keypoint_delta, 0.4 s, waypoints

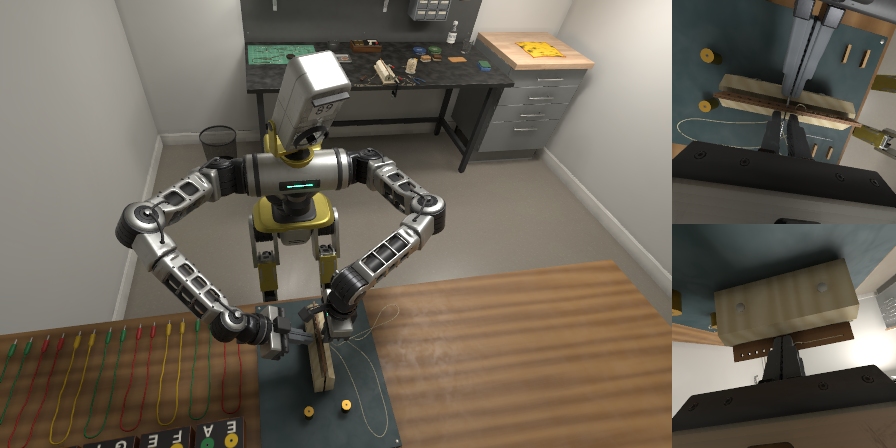R -15 852 423, 80 57 15, -19 0 98, 1. L 33 848 432, -18 98 -3, -18 0 98, 11. Base. Camera 1808, 5 72 69, 100 -7 0

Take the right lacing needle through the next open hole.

R489500499499500503501500494 L545519509416465484416465484 B500500500
